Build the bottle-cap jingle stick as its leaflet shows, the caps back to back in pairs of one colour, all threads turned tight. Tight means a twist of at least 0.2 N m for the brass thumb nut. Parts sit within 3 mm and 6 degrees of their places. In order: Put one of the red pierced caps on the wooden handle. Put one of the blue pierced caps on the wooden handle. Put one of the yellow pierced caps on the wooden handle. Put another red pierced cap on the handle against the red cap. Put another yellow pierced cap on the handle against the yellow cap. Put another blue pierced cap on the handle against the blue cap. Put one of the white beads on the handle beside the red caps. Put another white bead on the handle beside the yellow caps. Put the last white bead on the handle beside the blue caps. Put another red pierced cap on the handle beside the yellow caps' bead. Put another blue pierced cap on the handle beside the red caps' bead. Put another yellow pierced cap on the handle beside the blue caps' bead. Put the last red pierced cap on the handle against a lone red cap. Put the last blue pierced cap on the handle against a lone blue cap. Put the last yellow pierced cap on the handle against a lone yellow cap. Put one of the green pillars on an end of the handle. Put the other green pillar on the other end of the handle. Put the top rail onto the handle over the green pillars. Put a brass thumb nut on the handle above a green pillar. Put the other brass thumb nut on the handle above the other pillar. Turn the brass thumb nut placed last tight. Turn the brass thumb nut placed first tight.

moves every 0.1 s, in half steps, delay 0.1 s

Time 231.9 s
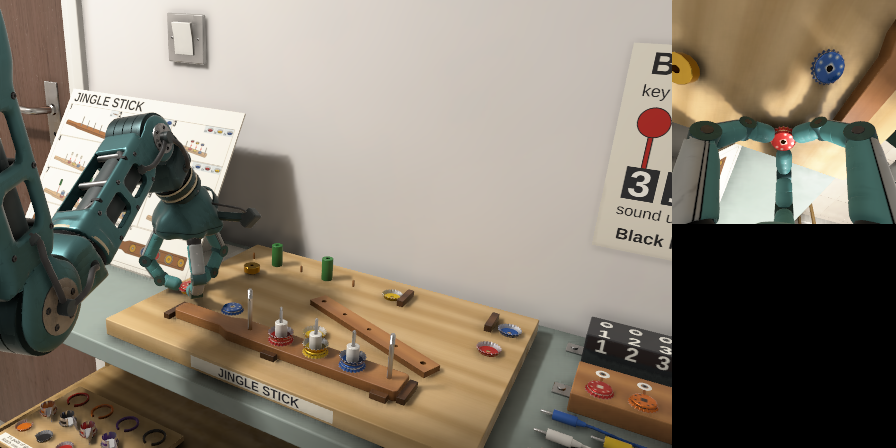C518 R451590442500600500444500417023t500479636i517510636m483510636e430557368

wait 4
R500498500t500504497i493495495m507495495
R500496500i493495495m507495495
R500492500i493495495m507495495
R500488500m507495496
R500486500m507495496
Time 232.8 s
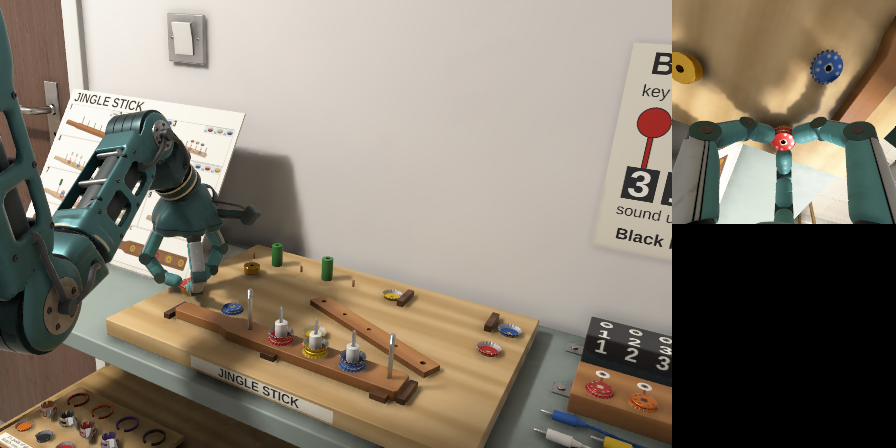C518 R451588442500600500444500417022t500480635i516509636m483510636e430557369

R500482500m507495496
R500476500i493495496m507495496
R505468497500502500500
R520460484500510500500
R537454469500520500500i494495496m506495496
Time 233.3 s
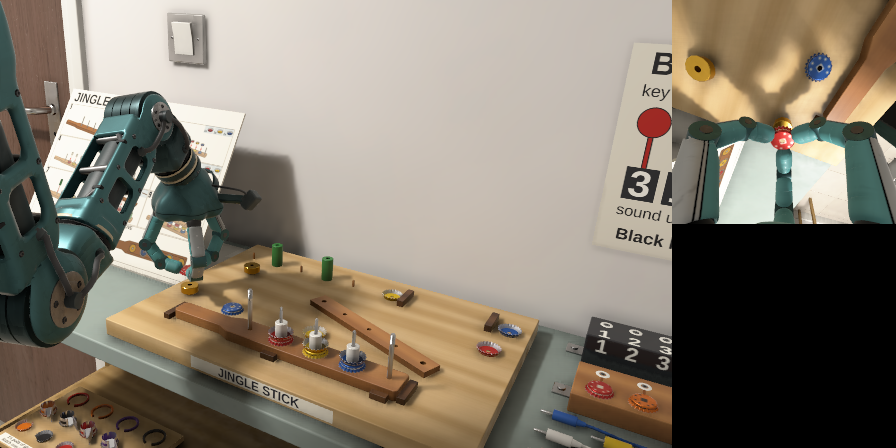C518 R453581441500600500441500419021t500479635i516509636m484509636e431557371

R552462453500528500500i494495496m506495496
R562474443500532500500i494495496m505495496
R567484440498532500500i494495496m505495496
R569486440498532500500i495495496m505495496
R569488440498532500500i495495496m505495496
